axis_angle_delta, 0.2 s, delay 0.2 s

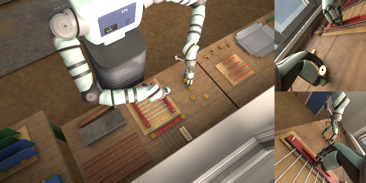R 417 91 32, -1 0 -100, 0 100 0, 1, tips 12 33 104, 20 46 105, 6 46 105. L 400 278 10, 1 -1 -100, -94 34 -1, 38, tips 12 -14 104, 20 -64 105, 6 -65 105. Base. Camera 709 -263 1001, -37 22 -90, 52 85 0

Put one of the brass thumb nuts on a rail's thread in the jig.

right position: 0.0 -0.1 -0.3; rotation: -0.84 -0.39 0.36 0.1; gripper: 0.0; thumb: 0.1 1.8 -0.7; index: -0.2 -0.9 -0.4; middle: -0.1 -0.9 -0.5
left position: 0.0 0.0 0.0; gripper: 2.3; thumb: 0.0 -0.7 0.0; index: 0.0 0.9 0.0; middle: 0.0 0.9 0.0
base: 0.0 0.0 0.0
